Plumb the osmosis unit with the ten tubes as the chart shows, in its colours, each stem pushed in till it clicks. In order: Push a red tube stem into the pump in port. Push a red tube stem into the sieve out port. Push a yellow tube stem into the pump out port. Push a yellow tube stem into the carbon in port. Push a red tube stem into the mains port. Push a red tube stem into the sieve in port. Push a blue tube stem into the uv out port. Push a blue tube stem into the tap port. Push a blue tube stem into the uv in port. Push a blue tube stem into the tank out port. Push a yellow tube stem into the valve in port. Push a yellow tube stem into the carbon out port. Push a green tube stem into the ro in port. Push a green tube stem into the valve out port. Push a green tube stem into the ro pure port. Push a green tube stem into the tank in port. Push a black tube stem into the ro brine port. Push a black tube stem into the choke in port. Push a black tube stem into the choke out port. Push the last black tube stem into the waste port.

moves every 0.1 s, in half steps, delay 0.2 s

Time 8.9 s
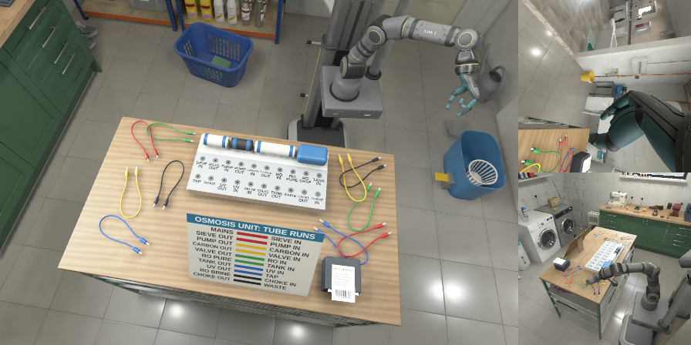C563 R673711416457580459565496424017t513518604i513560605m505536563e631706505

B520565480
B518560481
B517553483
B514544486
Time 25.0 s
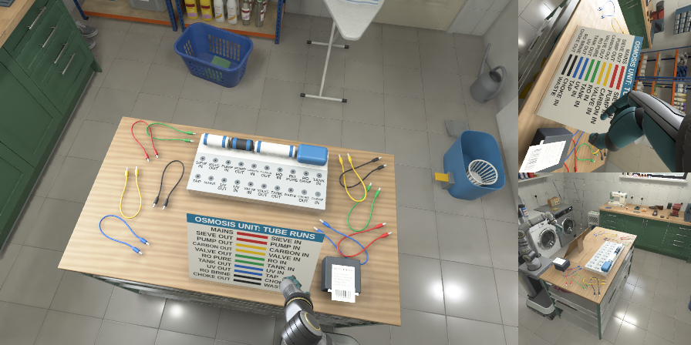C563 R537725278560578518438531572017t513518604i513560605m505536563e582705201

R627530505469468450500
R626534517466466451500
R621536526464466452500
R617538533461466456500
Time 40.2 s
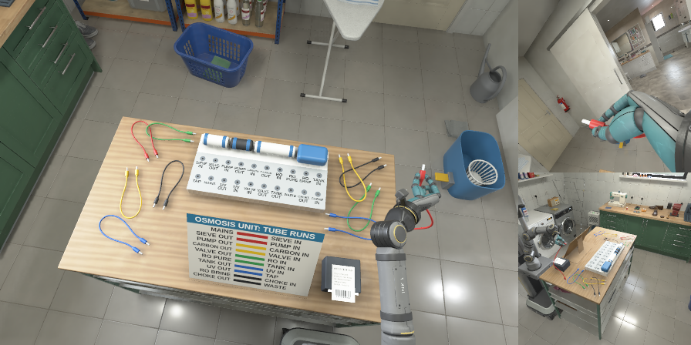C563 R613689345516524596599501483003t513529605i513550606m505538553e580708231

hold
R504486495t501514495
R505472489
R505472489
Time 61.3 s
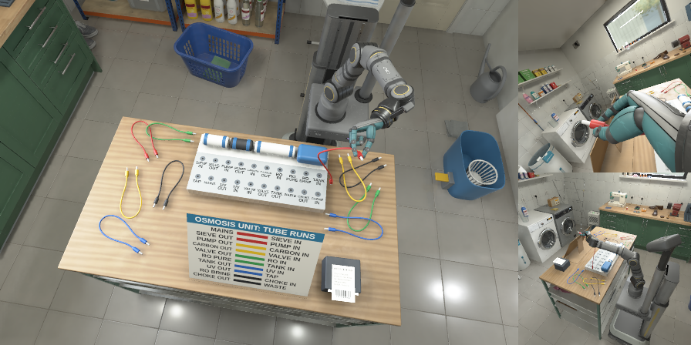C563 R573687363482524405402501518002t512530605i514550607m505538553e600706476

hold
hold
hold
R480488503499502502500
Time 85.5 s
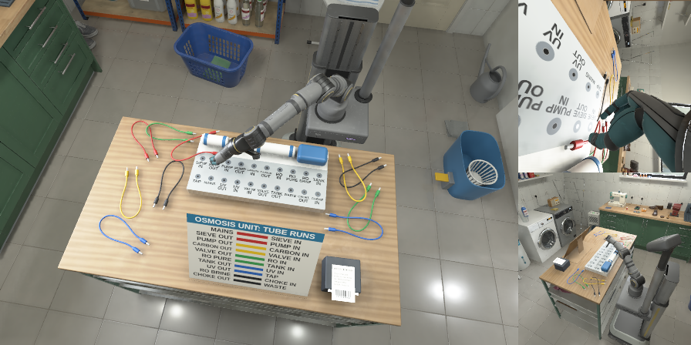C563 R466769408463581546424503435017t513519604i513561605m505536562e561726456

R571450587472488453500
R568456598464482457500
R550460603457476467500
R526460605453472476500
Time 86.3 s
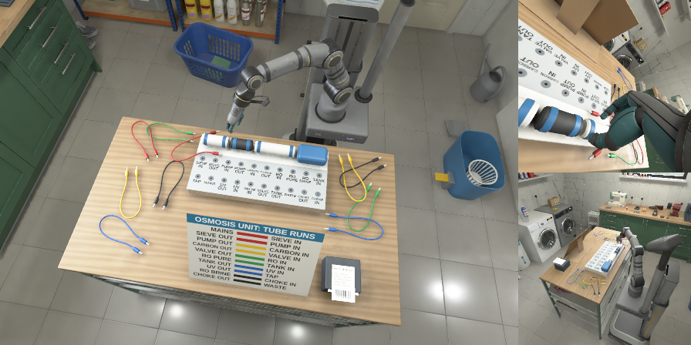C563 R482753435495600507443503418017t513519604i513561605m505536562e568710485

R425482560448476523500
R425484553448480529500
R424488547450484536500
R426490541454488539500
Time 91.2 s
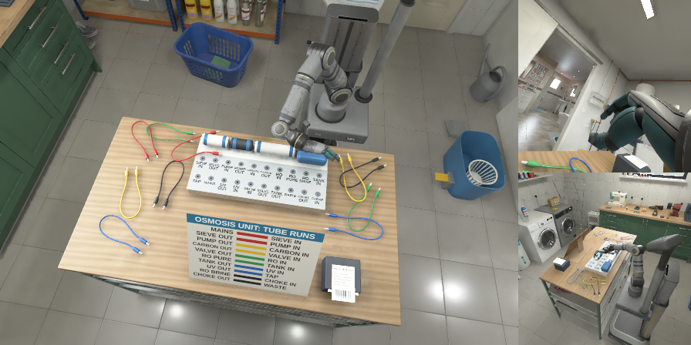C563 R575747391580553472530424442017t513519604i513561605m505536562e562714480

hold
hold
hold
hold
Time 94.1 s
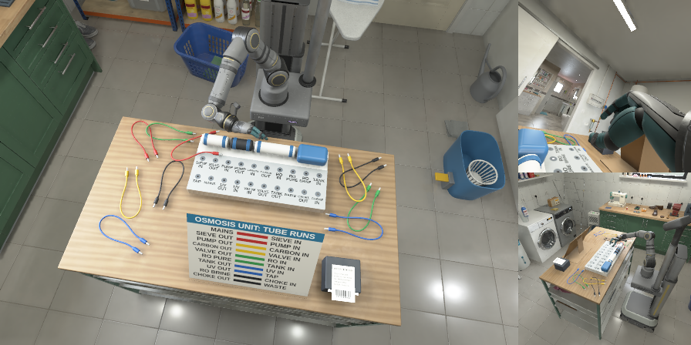C563 R502747417582552474530424443017t513519604i513561605m505536562e483714508

B486428500
B487432500
B488437500
R501500498 B489442500
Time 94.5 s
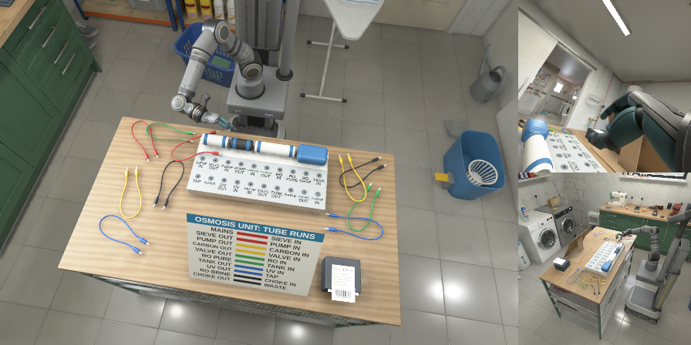C563 R474747427582552474530424443017t513519604i513561605m505536562e455714518

B490448500
B492454500
B493461500
B494468500
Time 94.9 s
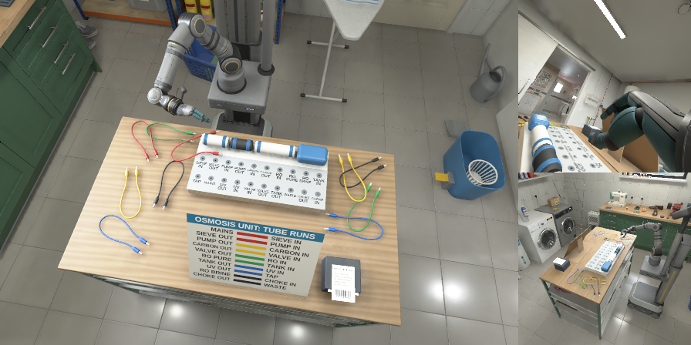C563 R452747435582552474530424443017t513519604i513561605m505536562e435714525

B495476500
B497484500
B499492500
hold
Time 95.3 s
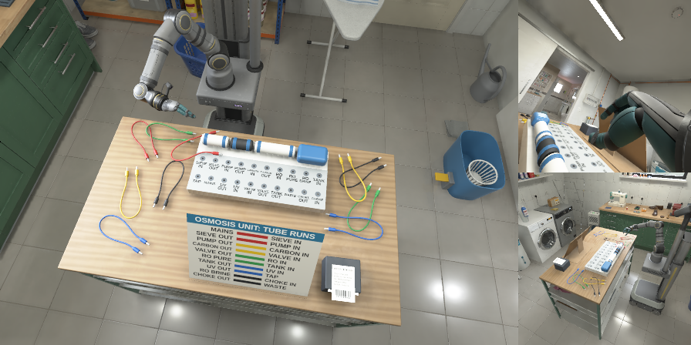C563 R441747439582552474530424443017t513519604i513561605m505536562e425714529

hold
hold
hold
R499514510501498498500
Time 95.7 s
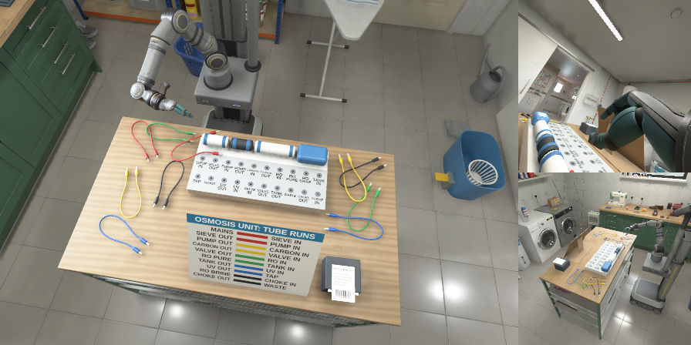C563 R440747439582552474530424443017t513519604i513561605m505536562e424714529

R502532523503496497500
R501556540503496497500
R502572551503496497500
R506584552500498500500
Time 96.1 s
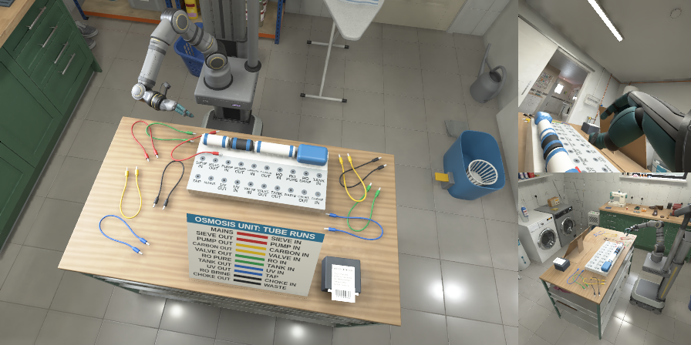C563 R440752443583551476530424442017t513519604i513561605m505536562e423714529

R512590545498502501500
R518586526
R520576510499502504500
R518560497
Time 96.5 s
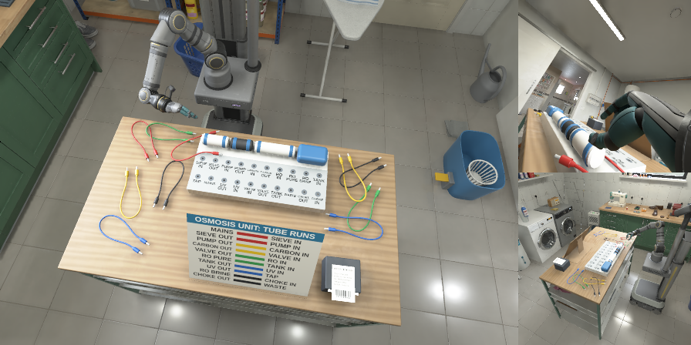C563 R442767451583550475529423443017t513519604i513561605m505536562e420716531

R514544496499500502500
R507526496
hold
hold
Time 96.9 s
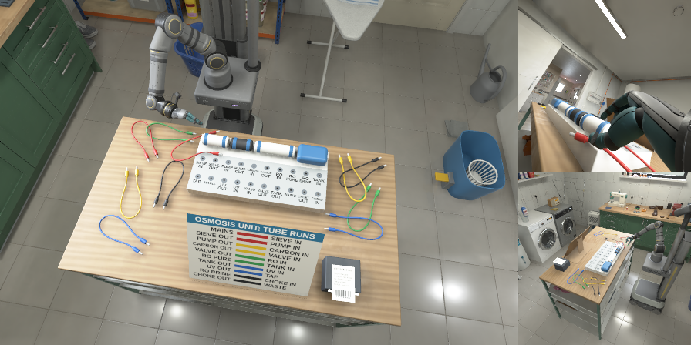C563 R445776450582551474530423443017t513519604i513561605m505536562e416720528

hold
R522510496502500499500
R544520492
R556530487
R547530482
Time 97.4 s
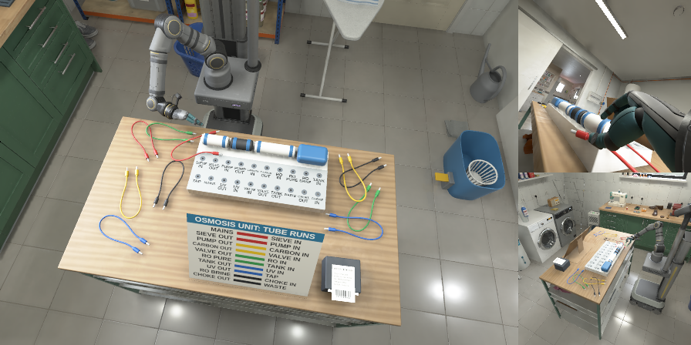C563 R447777450582551475530424443017t513519604i513561605m505536562e416720527

R533528480
R522522479
R513516483
R506510487
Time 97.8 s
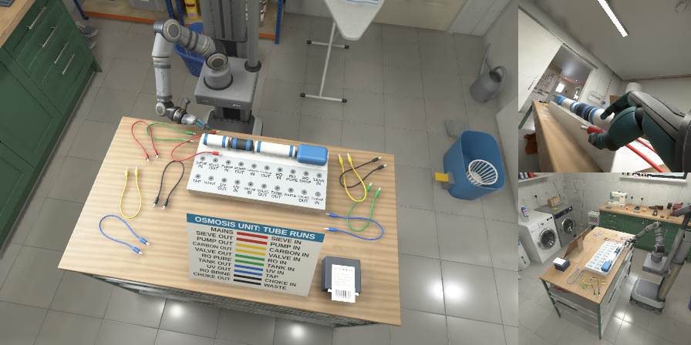C563 R455782447583551475530424442017t513519604i513561605m505536562e414723524

R502506492
hold
hold
R499502498501500498500t500502500i500498500
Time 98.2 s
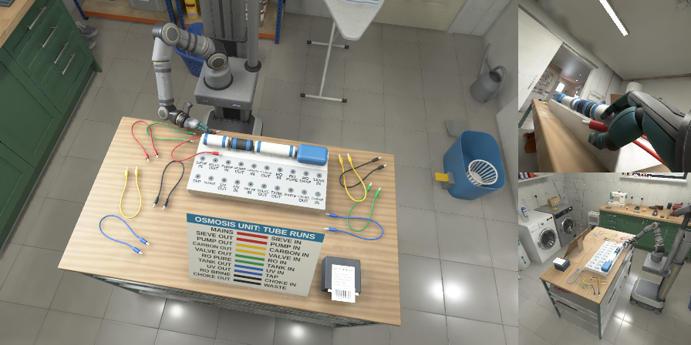C563 R456784445582551475529424442017t513519604i513561605m505536562e413724522

R499502496t500504500i500496500
Rt500504500
Rt499504500i499496500
Rt499504500i499496500
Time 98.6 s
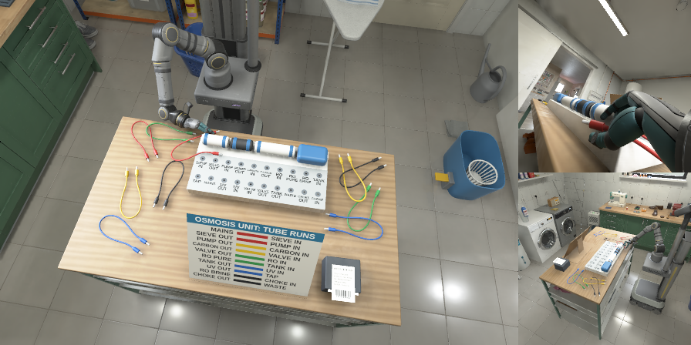C563 R456784445583550475529423443014t513521604i513558605m505536562e413725522

Rt500504500i500496500
Rt500504500i500496500
Rt500504500i500495500
Rt500504500
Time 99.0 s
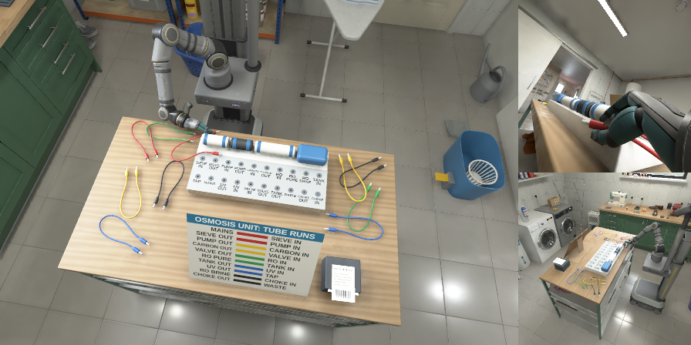C563 R456784445583550475529423443007t513526604i513554605m505536562e413725522

Rt500504500
Rt500507498i501492498
Rt502515494i503484494m500500498
Rt502522490i504478490m501500497
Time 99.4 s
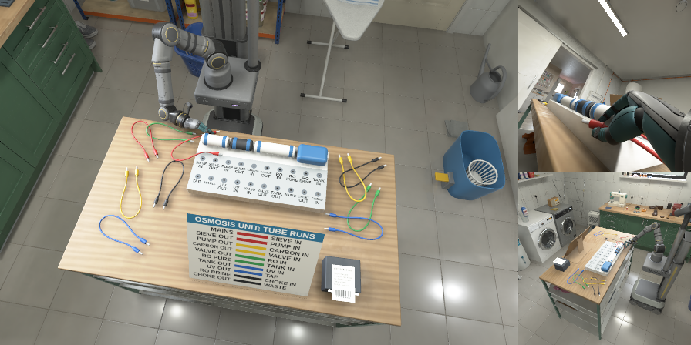C563 R456784445583550475529423443003t513528605i513552606m505536562e413725522

hold
Rt502522491i503478490m500500497
Ri503478490m500500497
hold
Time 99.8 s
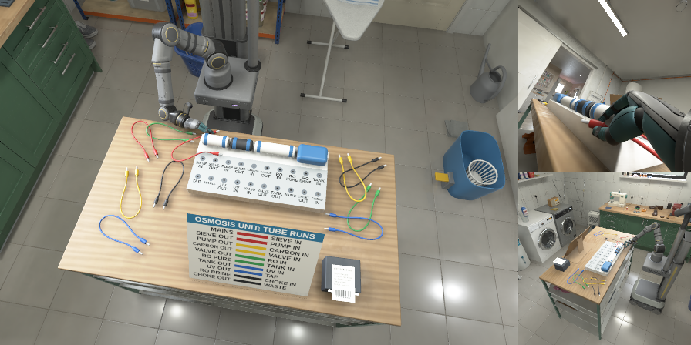C563 R456784445583550475529423443000t513530604i515550605m505536559e413725522

Rt504522491m500500497
hold
hold
Rm500501498
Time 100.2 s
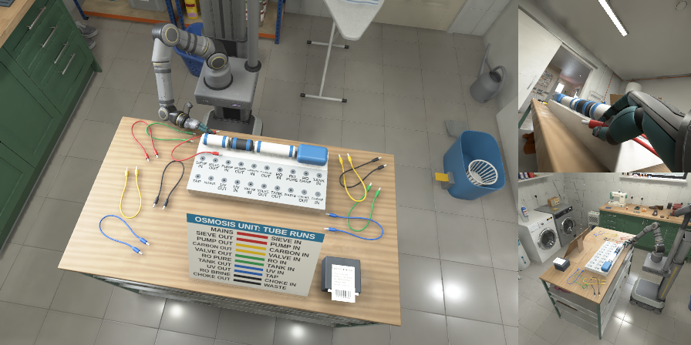C563 R456784445583550475529424442001t513530604i513550605m505536556e413725522

R501488498
R500468500
R500436500t501519492i503481492m500501499
R501406502t501512496i502488496
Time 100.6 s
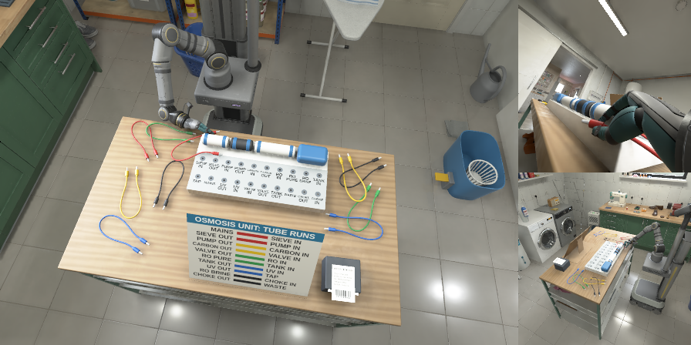C563 R456784445583550475529424442001t514530604i513550605m505537553e414724523

R503402503511500497500t501511497i499489496
R503428503531498492500t504513495i496487494
R502456501551498488500t505516494i500484493
R501470498560498486500t504519493i502483493
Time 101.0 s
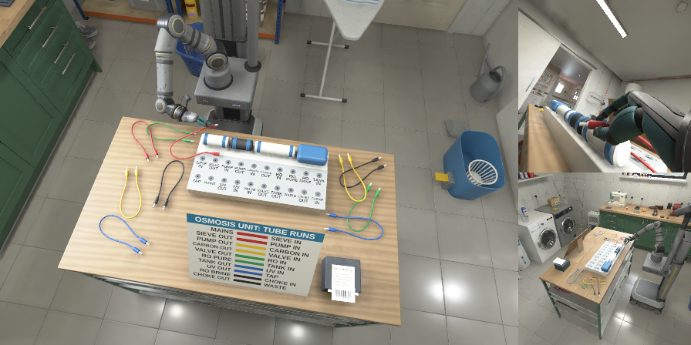C563 R456769445583551477529426440002t512529604i515550605m505538553e424714528

R501468498563498485500t503521491i503481492
R502462501563500485500t502523490i504479491
R502452499565502483500
R505440497565504483500
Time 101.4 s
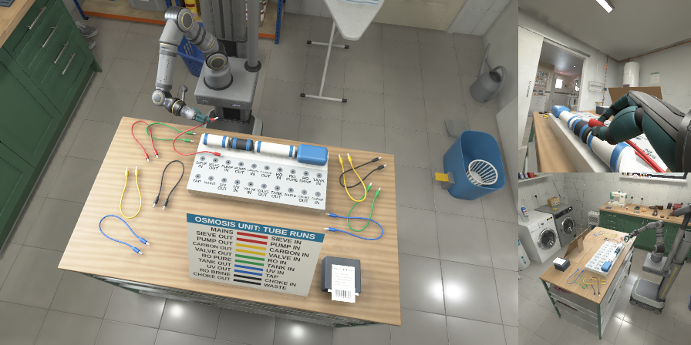C563 R457762446587549496525449417002t515529604i513550605m505538553e430711529

R504424493563508483500i504478490
R505406489561512482500
R504390485555518482500
R505378481547522482500
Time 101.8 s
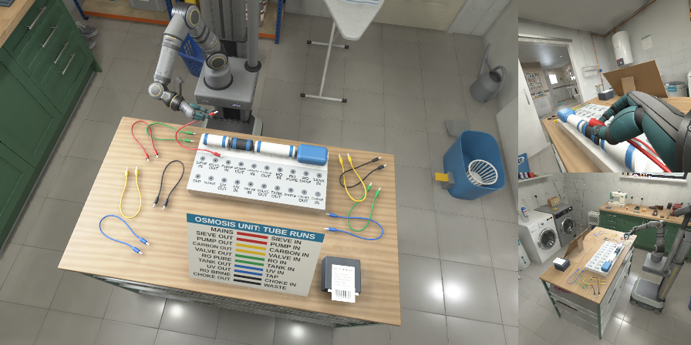C563 R457751446592538511519483403001t515530604i513550605m505538553e439707531

R505374481535524485500
R506370479526526489500
R502372478519528493500
R498370479512528495500
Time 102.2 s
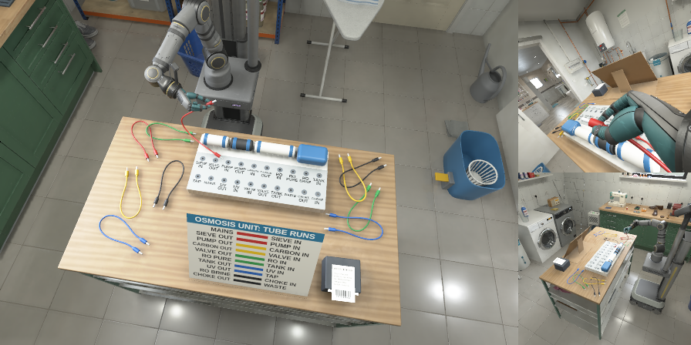C563 R459729443596527508506509401001t515530604i514550606m505538553e449705534

R490372478505530495500
R479372479499530496500
R464378481497530497500
R442388484494530498500
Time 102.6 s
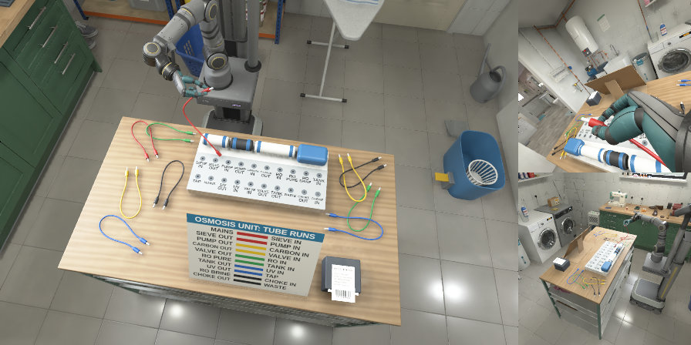C563 R458707439597525493489516402001t514530604i514550606m505538553e453704536

R418408487492532500500
R396436491489532501500
R381464495487532502500
R372486497487530502500
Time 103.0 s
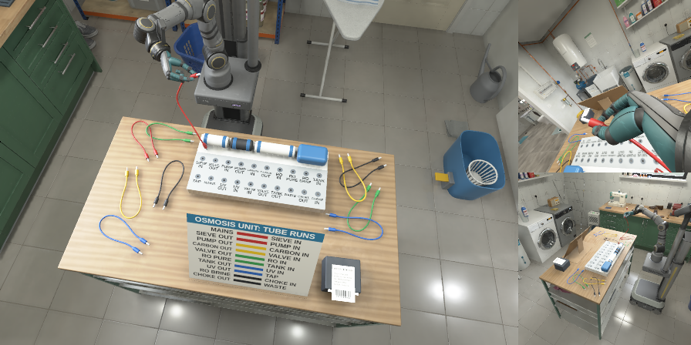C563 R447688435594524474471513405001t514530604i514550606m505538553e449705534

R369502500487530502500
R371512501487530502500e465506505
R379518503489526501500t501514495i501483493e461508506
R394520501491520502500t501512496i501486494
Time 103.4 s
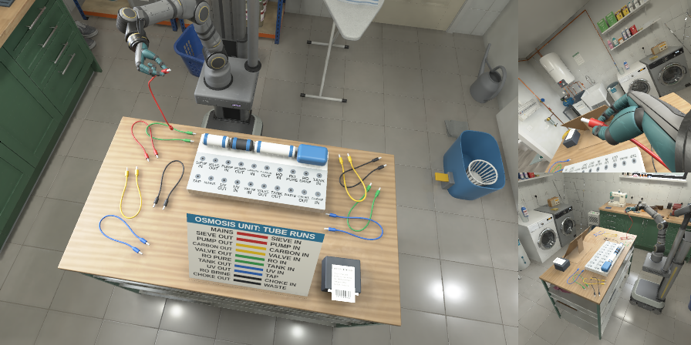C563 R425685434587523456454505411001t514530604i514550606m505538553e442706534

R415518501t501509497i502489496
R434516498
R457510498
R478504498
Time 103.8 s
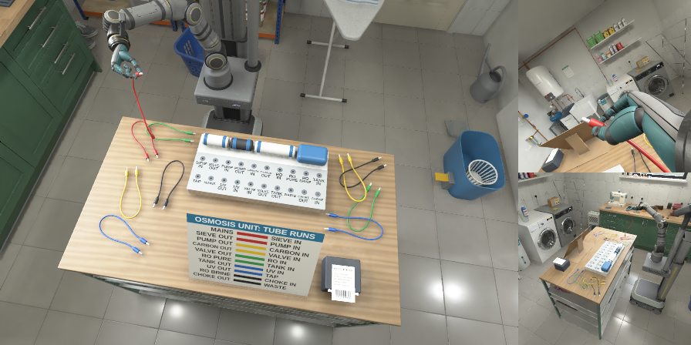C563 R407688434581521446444500417002t514529604i513550605m505538553e434708533

R494500498500502500500
R500500500
hold
hold
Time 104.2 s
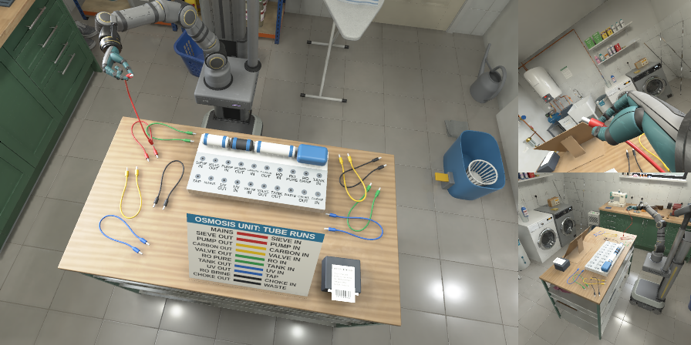C563 R403689434581521445444500417002t514529604i513550605m505538553e432709533

hold
B503506500
B509517500
B516531500
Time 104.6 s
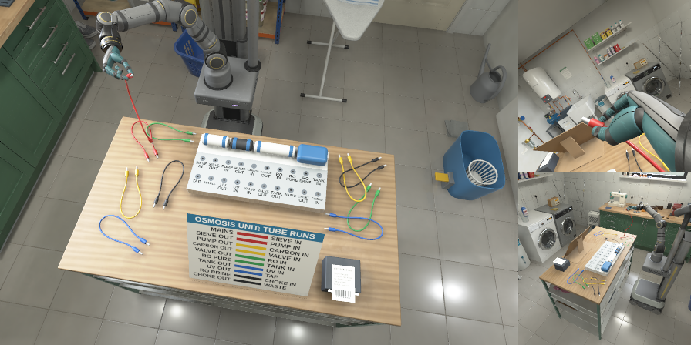C563 R403689434581521445443500418002t514529604i513550605m505538553e433709533

B521542501
B525551501
B529557500
B531561500
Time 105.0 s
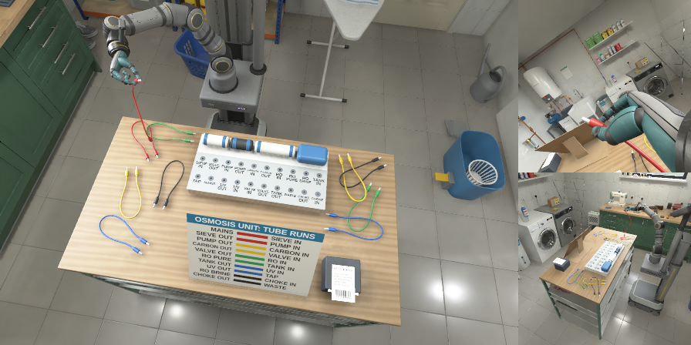C563 R414689426581521445444500417002t514529604i513550605m505538553e447709523

B530561500
B528557501
Rt500510497 B525551501
B521542501
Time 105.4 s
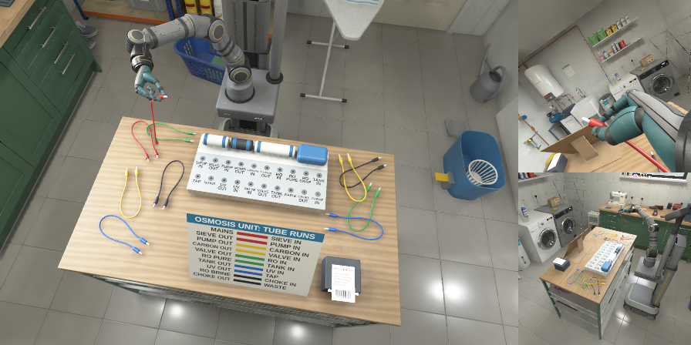C563 R436689410581521445444500417002t514529604i513550605m505538553e468709507

B516530500
B509517500
hold
hold
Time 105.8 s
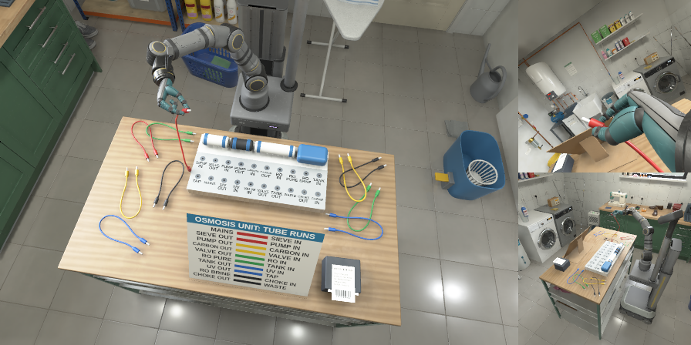C563 R451689400581521445444500417003t513529604i513550605m505538553e480709498

hold
hold
hold
hold
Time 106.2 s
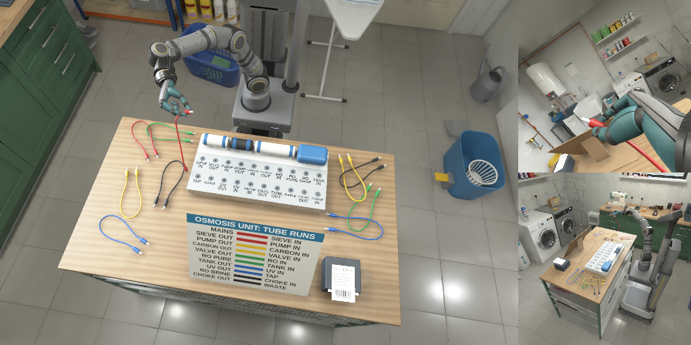C563 R451689400581521445444500417003t513529604i513550605m505538553e480709498

hold
hold
hold
hold
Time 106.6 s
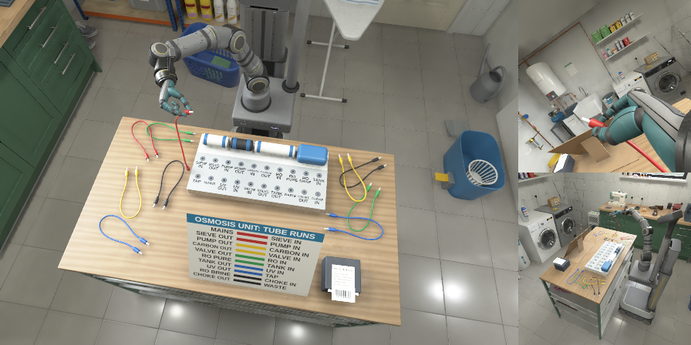C563 R451689400581521445444500417003t513529604i513550605m505538553e480709498

hold
hold
hold
R482500513
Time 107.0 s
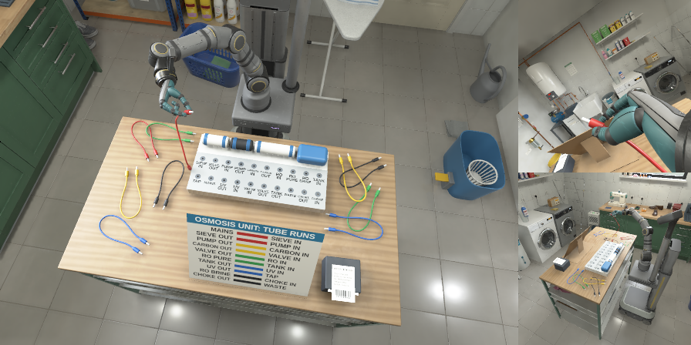C563 R451689400581521445444500417003t513529604i513550605m505538553e480709498

R462500531
R436506550
R427520560
R443558546500498500500
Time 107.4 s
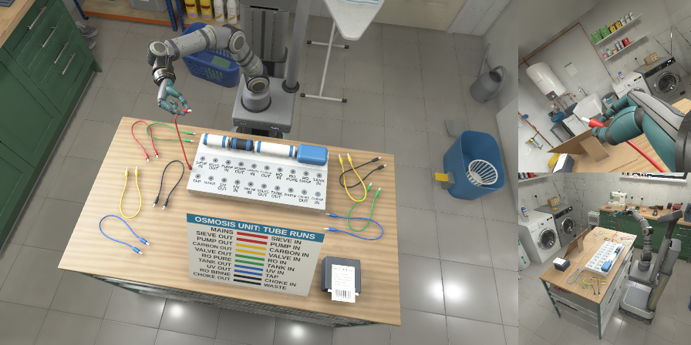C563 R447689403581521445444500417003t513529604i513550605m505538553e478710499

R470596525
R493622504503498503500
R501622498510502509500t500513496i502487495
R501606498526504520500t501515495i503485494
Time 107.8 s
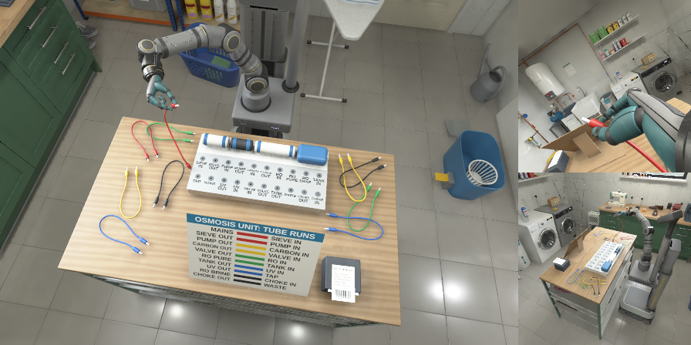C563 R438701410581521445444500417003t513529604i513550605m505538553e477710502

R502584499539508530500t501517494i503483493
R507570498549510539500t502519493i503481492
R509564496553512542500t503521492i504479491
R516564496554512542500t503522491i502478490
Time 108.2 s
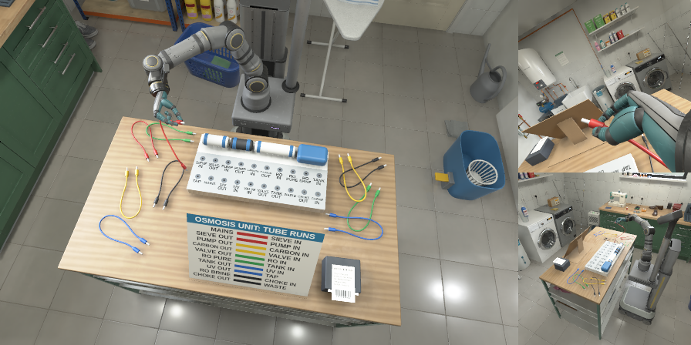C563 R438719410576538448441506419002t512529604i514550605m505538553e481708502

R520564495554512542500t505521491
R528562496554510542500t507522491
R537560496553510542500
R545556494553510542500
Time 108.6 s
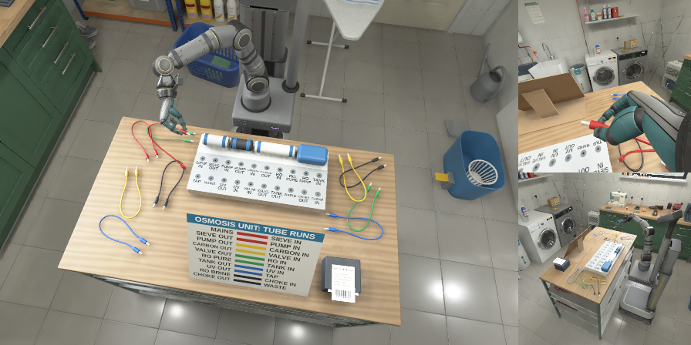C563 R440732410558571461433515427002t511530604i513550605m505538553e488706500

R552552494553512542500
R558546494554512542500
R562544493554512542500
R565538491553510542500
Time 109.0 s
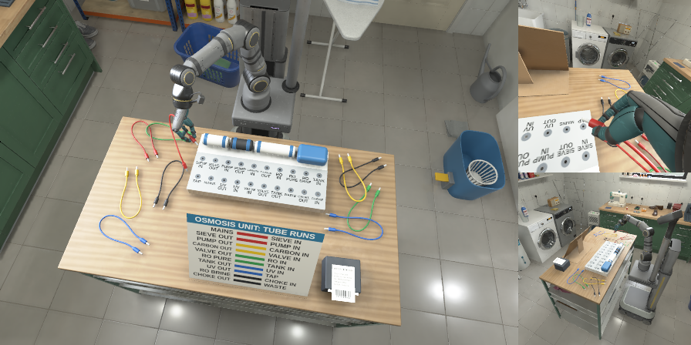C563 R448743410536592484424519437002t514529605i513549605m505538553e495705499

R567538492553510542500
R567536492553510542500
R567540492553512542500
R565542491553512542500t501522490
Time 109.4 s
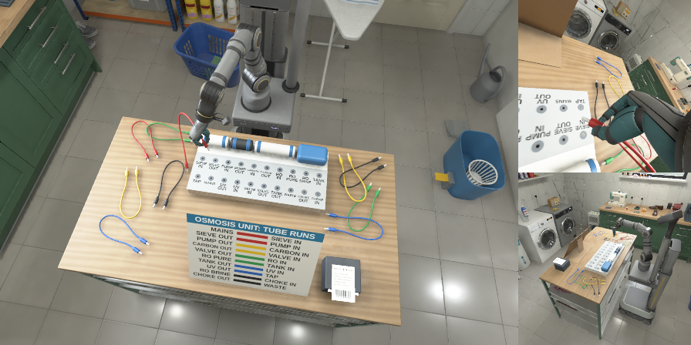C563 R458750410511598514416517448002t514529605i513549605m505538553e495706493

R560548492553512542500
R556556493554512542500
R550562493553510540500e500560396
R537566494543508533500
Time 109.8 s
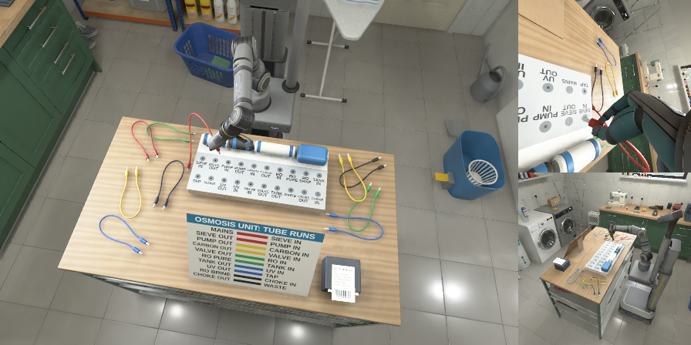C563 R469758410489589544409509459002t513530604i513550605m505538553e492712478

R524566496531506523500
R510560501517504513500t502515495i503484494e514526465
R504550501t501509497i502490496
R499532502
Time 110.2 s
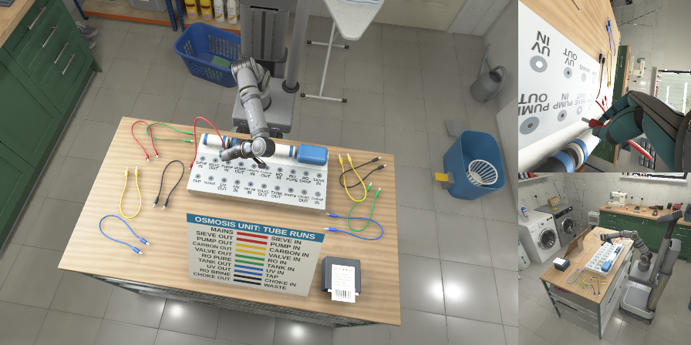C563 R475769409476572565406500465002t513530604i513550605m505538553e494721465

Rt501510497
hold
hold
hold
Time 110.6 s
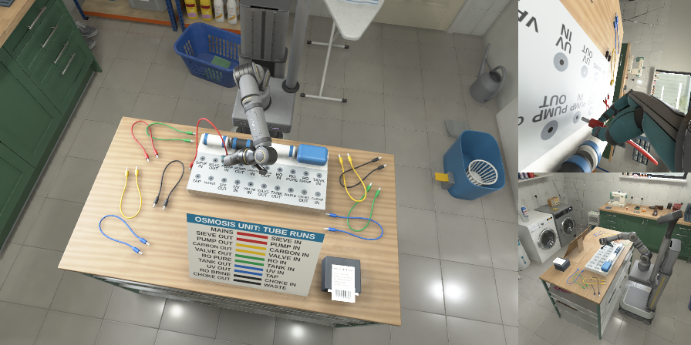C563 R475774410475571566406500465003t513529604i514550605m505538553e494721464

hold
hold
R501504498
R502510499
R501512498
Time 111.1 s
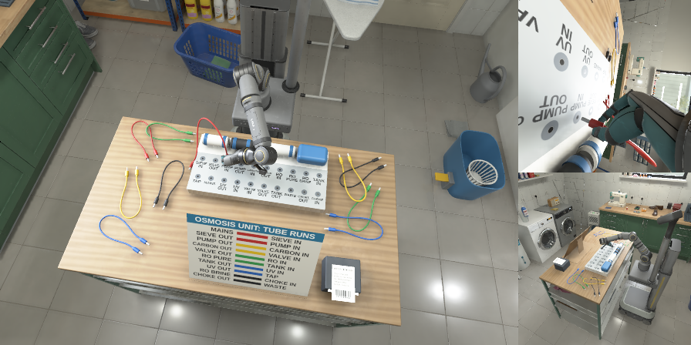C563 R475774410475571566406500465003t513528604i514550605m505538553e494721464

R498510501
R493508502
R493506504
R493506504
